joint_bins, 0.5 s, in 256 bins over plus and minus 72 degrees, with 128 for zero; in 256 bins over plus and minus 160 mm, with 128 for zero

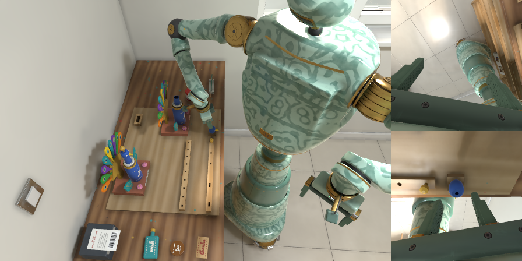R joints 29 76 -89 127 69 -67 112, 131 -309 114, -21 10 -97, -54 -84 3, 49. L joints 112 73 -110 138 126 -103 96, 291 288 387, 0 0 -100, 0 -100 0, 110. Torso joints 563. Base. Camera 709 253 1126, -39 -45 -80, -71 70 -5

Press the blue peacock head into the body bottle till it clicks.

121 123 126 121 114 137 136 114 128 128 128 128 128 128 128 255 128 128 128 128
